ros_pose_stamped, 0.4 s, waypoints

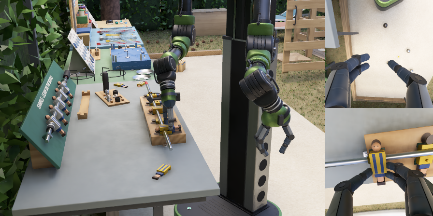R 443 84 895, -3 0 -100, -52 -86 2, 26, tips 0 -21 144, 12 23 146, -12 21 146. L 382 540 935, 0 0 -100, -87 50 0, 41, tips 0 30 146, 12 -29 147, -12 -29 146. Base. Camera 1357 1241 1514, -57 -75 -35, -79 61 -3
right_pose: {position: {x: 0.4425, y: 0.0838, z: 0.8950}, orientation: {x: 0.963, y: -0.269, z: -0.014, w: 0.005}}
right_gripper: {position: 0.0264}
right_thumb: {thumb_x: 0.0000, thumb_y: -0.0214, thumb_z: 0.1445}
right_index: {index_x: 0.0115, index_y: 0.0231, index_z: 0.1461}
right_middle: {middle_x: -0.0115, middle_y: 0.0210, middle_z: 0.1458}
left_pose: {position: {x: 0.3823, y: 0.5399, z: 0.9348}, orientation: {x: 0.500, y: -0.866, z: -0.001, w: 0.001}}
left_gripper: {position: 0.0413}
left_thumb: {thumb_x: 0.0000, thumb_y: 0.0297, thumb_z: 0.1459}
left_index: {index_x: 0.0115, index_y: -0.0288, index_z: 0.1465}
left_middle: {middle_x: -0.0115, middle_y: -0.0286, middle_z: 0.1464}
base: {forward: 0.0000, left: 0.0000, turn_left: 0.000}

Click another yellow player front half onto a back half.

right_pose: {position: {x: 0.4426, y: 0.0836, z: 0.8903}, orientation: {x: 0.964, y: -0.267, z: -0.013, w: 0.005}}
right_gripper: {position: 0.0119}
right_thumb: {thumb_x: 0.0000, thumb_y: -0.0159, thumb_z: 0.1427}
right_index: {index_x: 0.0115, index_y: 0.0164, index_z: 0.1443}
right_middle: {middle_x: -0.0115, middle_y: 0.0173, middle_z: 0.1444}
left_pose: {position: {x: 0.3825, y: 0.5396, z: 0.9348}, orientation: {x: 0.500, y: -0.866, z: -0.001, w: 0.001}}
left_gripper: {position: 0.0415}
left_thumb: {thumb_x: 0.0000, thumb_y: 0.0289, thumb_z: 0.1459}
left_index: {index_x: 0.0115, index_y: -0.0290, index_z: 0.1464}
left_middle: {middle_x: -0.0115, middle_y: -0.0279, middle_z: 0.1463}
base: {forward: -0.0001, left: 0.0000, turn_left: 0.000}
